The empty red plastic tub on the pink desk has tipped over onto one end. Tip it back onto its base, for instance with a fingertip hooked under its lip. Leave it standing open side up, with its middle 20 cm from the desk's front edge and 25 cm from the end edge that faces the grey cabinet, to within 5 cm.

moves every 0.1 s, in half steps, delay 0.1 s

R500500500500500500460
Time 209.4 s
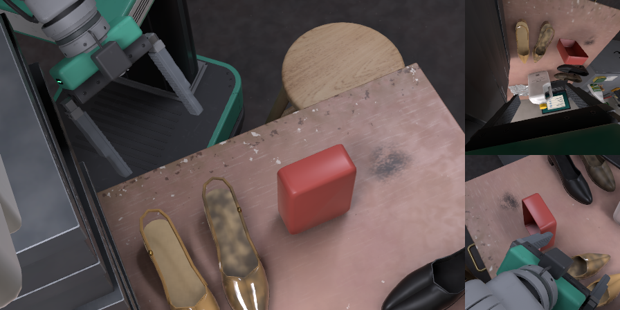C562 R466711368548573451571500570110e404642486

R505506505493492507460
R512516512482478519460
R522528522470462533500
R531536530459448546460
R536546537454438555460
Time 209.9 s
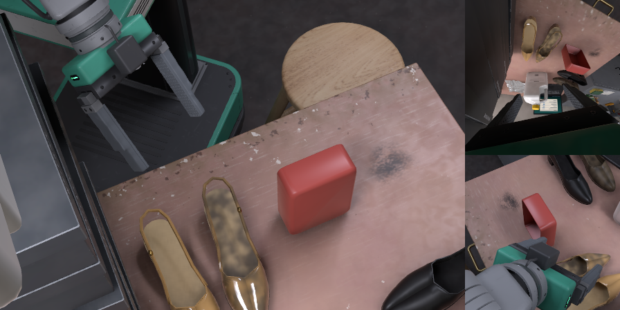C562 R470716372545573449551526582090e404642489

R538550539451432560460
R538552539448430564463
R537552541448428566500
R537550541450428566500
R537552541449428568500
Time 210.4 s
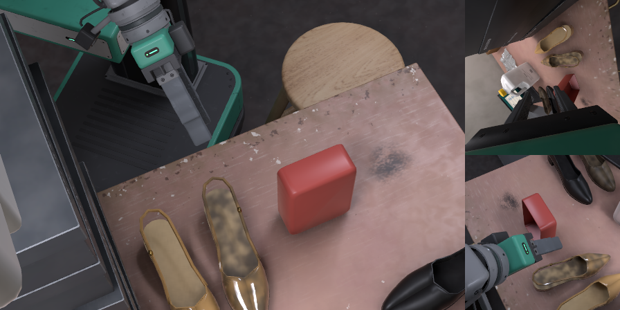C562 R479728381538572442475569568045e404642491

R540554540449428570500
R540554540451428570500
R538552537452430573500
R538554535452432573500
R537554533453436571500
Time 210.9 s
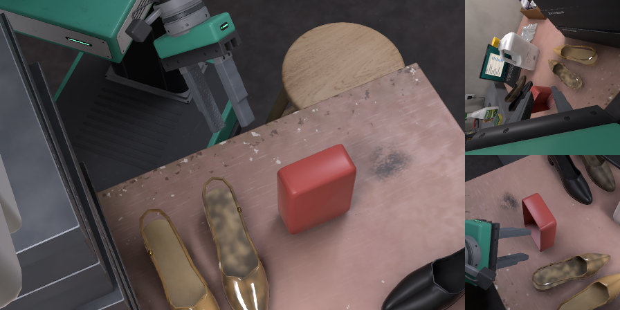C562 R489741391534567434412548504044e409644487

R536552527458442566500
R531544518463454556500
R525536509472466544500
R516528503483480527500
R509518497492490513500
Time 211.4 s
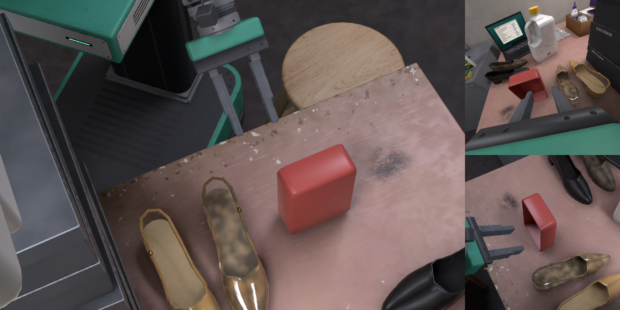C562 R496752395530562428407502463044e421647483

R507510495
hold
hold
hold
R505518485
